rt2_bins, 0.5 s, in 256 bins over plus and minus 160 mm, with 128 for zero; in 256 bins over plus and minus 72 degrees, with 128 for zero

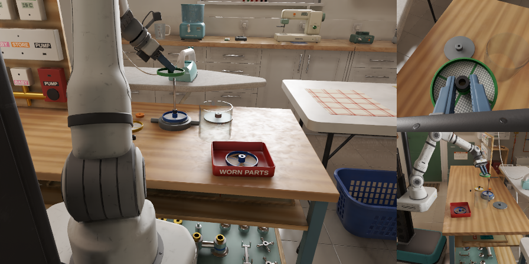R 631 137 231, 48 -52 -71, -74 -68 0, 19. Base. Camera -239 -246 431, 86 28 -43, 31 -95 2

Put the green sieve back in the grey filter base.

0 151 131 114 128 128 128 254 128 128 128
